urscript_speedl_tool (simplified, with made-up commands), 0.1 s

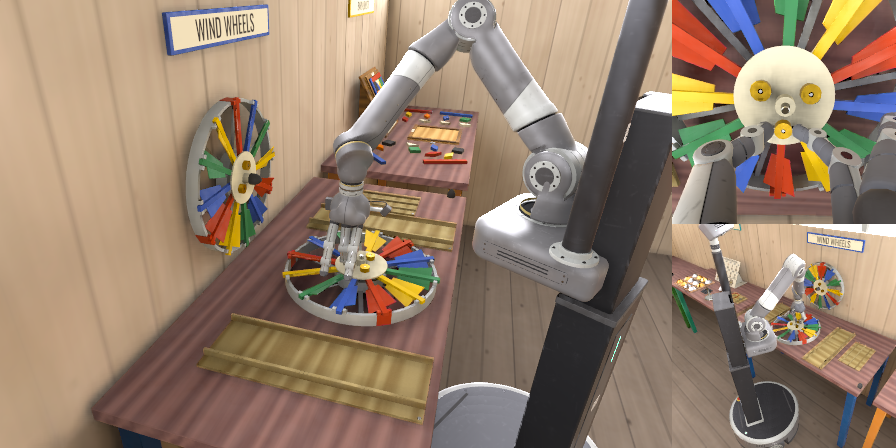R 48 637 1074, 0 100 -2, -27 -3 -96, 24, tips 0 -26 176, 30 123 159, 0 21 178, -30 122 159. Base. Camera 1520, 1 46 89, 100 -2 0

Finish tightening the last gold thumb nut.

speedl(in_tool([-0.001, -0.002, 0.007, 0.02, 0.00, 0.10]), a=5)
rq_move(242)
set_thumb([0.000, 0.013, -0.006])
set_index([0.000, 0.000, 0.000])
set_middle([0.000, 0.034, -0.006])
set_ring([0.000, 0.000, 0.000])
set_base([0.000, 0.000, 0.00])
